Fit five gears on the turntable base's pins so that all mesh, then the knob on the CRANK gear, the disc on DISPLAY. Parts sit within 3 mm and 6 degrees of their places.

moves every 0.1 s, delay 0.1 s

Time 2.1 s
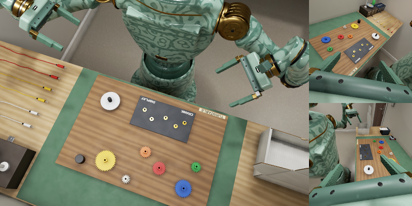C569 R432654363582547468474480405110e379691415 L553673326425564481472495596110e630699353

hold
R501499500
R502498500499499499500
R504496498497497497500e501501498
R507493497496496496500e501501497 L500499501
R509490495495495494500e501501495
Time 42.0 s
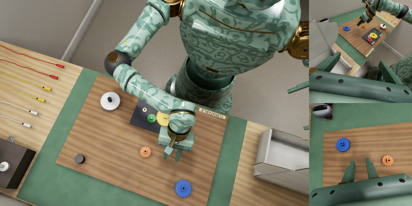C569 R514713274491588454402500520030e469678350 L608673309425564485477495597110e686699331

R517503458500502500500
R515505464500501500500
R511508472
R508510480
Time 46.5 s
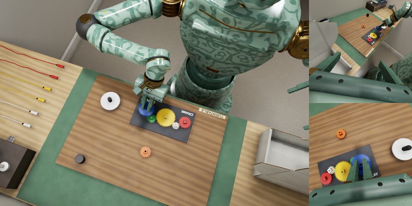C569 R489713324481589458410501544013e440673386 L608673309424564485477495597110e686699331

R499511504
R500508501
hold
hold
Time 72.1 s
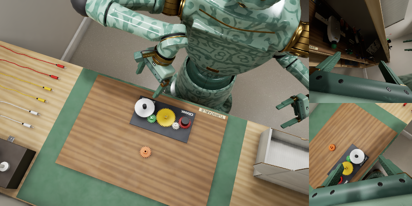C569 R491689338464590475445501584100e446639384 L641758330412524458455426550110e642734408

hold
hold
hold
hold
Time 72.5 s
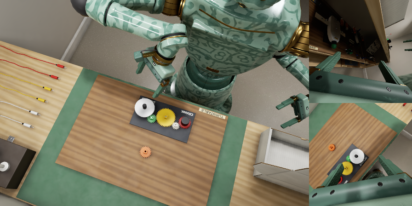C569 R491689338464590475446501584100e447639384 L641758330412524458455426550110e642734408

hold
hold
hold
hold
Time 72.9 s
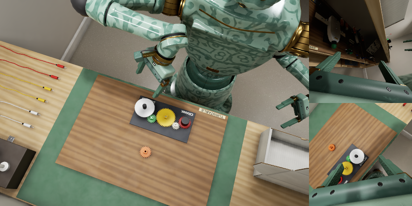C569 R491689338464590475446501584100e446639384 L641758330412524458455426550110e642734408

done
